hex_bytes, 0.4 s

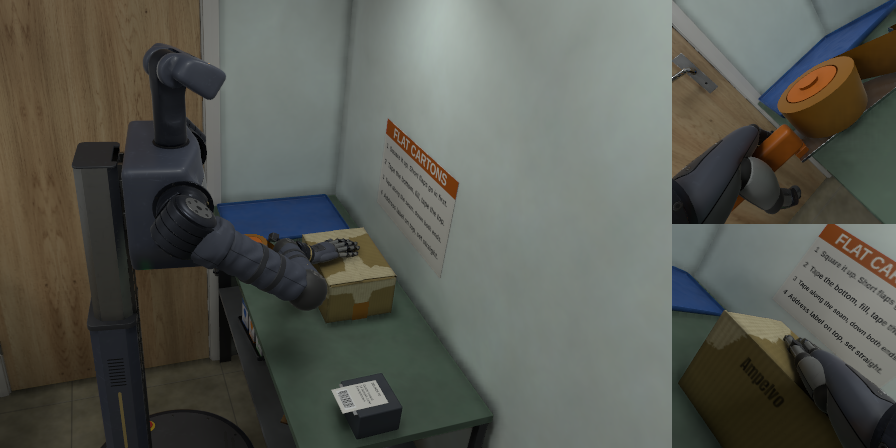R 65 1075 1594, 34 90 28, 69 -44 58, 29, tips 55 104 75, 26 143 97, 4 154 102, -18 145 97, -40 122 86. L -294 1175 1715, 1 97 26, 3 26 -97, 46, tips 15 -16 124, 21 -77 125, 4 -79 125, -12 -79 121, -28 -81 109. Base. Camera 1153, 4 50 87, 100 -8 0

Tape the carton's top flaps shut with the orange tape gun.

800800800800800800B9284A7D98058008008008008008008008008008078088038037FD81C8008008008007FF87380C8007AF8008007E9806800800800800800800800800800
